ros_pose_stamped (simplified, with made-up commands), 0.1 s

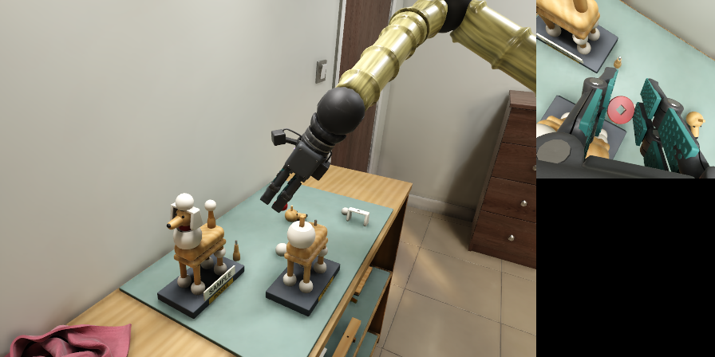R 828 -194 192, 49 -15 -86, -25 -97 2, 30. Camera 817 497 549, 4 -91 -42, -100 -5 2
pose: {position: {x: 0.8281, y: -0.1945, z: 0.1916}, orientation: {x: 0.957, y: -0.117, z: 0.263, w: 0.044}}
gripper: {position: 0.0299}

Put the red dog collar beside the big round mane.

pose: {position: {x: 0.8111, y: -0.1560, z: 0.2192}, orientation: {x: 0.962, y: -0.058, z: 0.266, w: 0.028}}
gripper: {position: 0.0004}
